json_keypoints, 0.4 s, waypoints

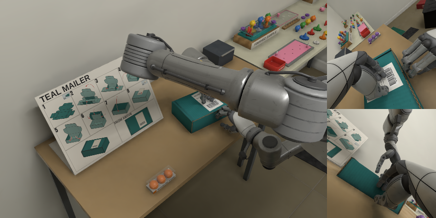R 481 11 37, 77 -2 -64, 64 -2 77, 20, tips 16 32 134, 25 68 135, 6 69 136, -12 69 131. L 572 14 85, 0 11 -99, -12 99 11, 22, tips 16 -33 134, 25 -71 137, 6 -71 136, -11 -70 131. Base. Camera -121 698 916, 61 -41 -68, -56 -83 0
{"right": {"points": [388.7, 13.6, 114.5, 467.8, 11.2, 22.0, 493.6, 10.4, 52.8], "thumb": [15.6, 32.4, 134.2], "index": [24.9, 68.5, 135.2], "middle": [6.1, 69.0, 135.6], "ring": [-11.5, 69.1, 130.9]}, "left": {"points": [572.2, 0.9, 204.1, 569.3, 34.8, 87.1, 574.2, -6.9, 82.5], "thumb": [15.7, -32.9, 134.0], "index": [24.6, -71.2, 136.6], "middle": [6.2, -71.4, 136.3], "ring": [-11.4, -69.6, 131.2]}, "base": [0.0, 0.0, 0.000]}

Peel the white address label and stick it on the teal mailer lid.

{"right": {"points": [389.4, 13.6, 114.2, 468.4, 11.2, 21.6, 494.3, 10.4, 52.5], "thumb": [15.8, 31.7, 134.4]}, "left": {"points": [538.7, 3.4, 199.2, 534.9, 37.4, 82.4, 539.6, -3.1, 77.6], "thumb": [15.5, -33.1, 134.0], "index": [25.5, -70.4, 135.5], "middle": [6.2, -70.4, 136.3]}}
